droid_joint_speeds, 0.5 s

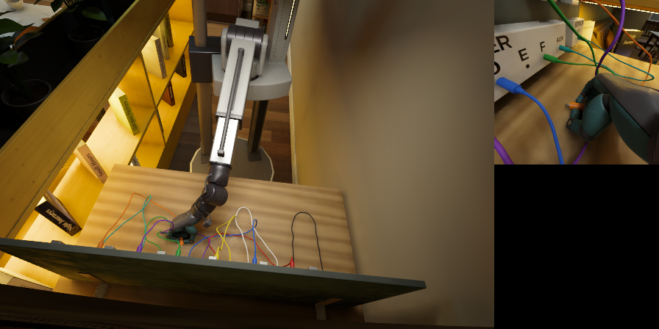R joints 15 69 145 -49 -46 120, 711 -274 -3, 49 -6 -87, -12 -99 0, 0, tips 18 34 104, 19 60 104, 6 36 87, -9 31 77, -18 32 70. Torso joints 705. Base. Camera 1011 -160 899, -57 15 -81, 12 99 9

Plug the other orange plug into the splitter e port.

[0.00, 0.00, 0.000, 0.00, 0.00, 0.00, 1.00, 0.004, 0.030, -0.014, 0.006, -0.024, -0.018, 0.001, -0.007, -0.012, 0.000, -0.004, -0.011, 0.003, -0.004, -0.014, 0.000, 0.000, 0.000, 0.000]
